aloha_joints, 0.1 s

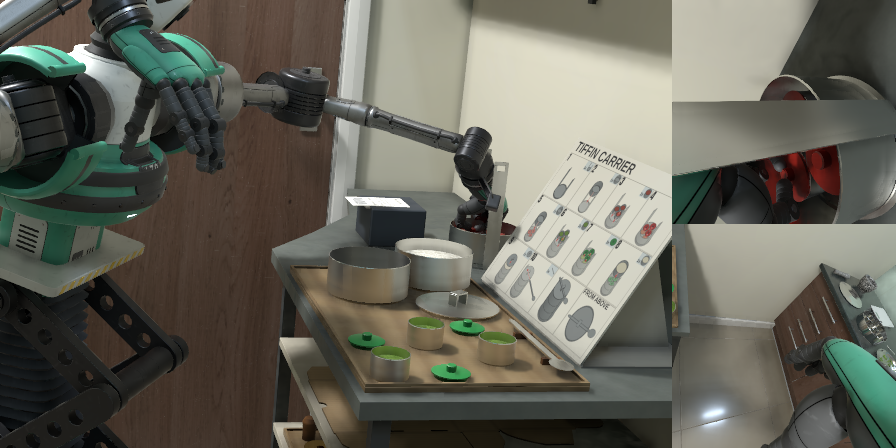R joints 121 99 -57 137 -81 103 -133, 326 -336 311, -1 1 -100, 98 -18 -1, 96, tips 15 -12 123, 21 106 124, 4 106 125, -13 107 122, -28 104 102. L joints 95 68 -94 71 46 -82 40, 518 621 47, -47 36 -80, -72 -69 12, 1, tips 16 -34 106, 19 -57 107, 6 -44 66, -10 -42 58, -21 -41 53. Torso joints 184. Base. Camera 838 -1458 535, -26 94 -23, 95 29 8
[1.664, 1.184, -1.640, 1.245, 0.801, -1.438, 0.704, 0.01, 0.016, -0.034, 0.106, 0.019, -0.057, 0.107, 0.006, -0.044, 0.066, -0.010, -0.042, 0.058, -0.021, -0.041, 0.053, 2.107, 1.736, -1.003, 2.388, -1.416, 1.792, -2.325, 1.00, 0.015, -0.012, 0.123, 0.021, 0.106, 0.124, 0.004, 0.106, 0.125, -0.013, 0.107, 0.122, -0.028, 0.104, 0.102, 0.184, 0.000, 0.000, 0.000]

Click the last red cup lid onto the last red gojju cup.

[1.634, 1.174, -1.647, 1.219, 0.803, -1.406, 0.714, 0.00, 0.018, -0.036, 0.106, 0.020, -0.053, 0.105, 0.006, -0.044, 0.066, -0.010, -0.042, 0.058, -0.021, -0.041, 0.052, 2.104, 1.717, -1.002, 2.385, -1.421, 1.798, -2.313, 1.00, 0.015, -0.012, 0.123, 0.021, 0.106, 0.124, 0.004, 0.106, 0.125, -0.013, 0.107, 0.122, -0.028, 0.104, 0.102, 0.184, 0.000, 0.000, 0.000]
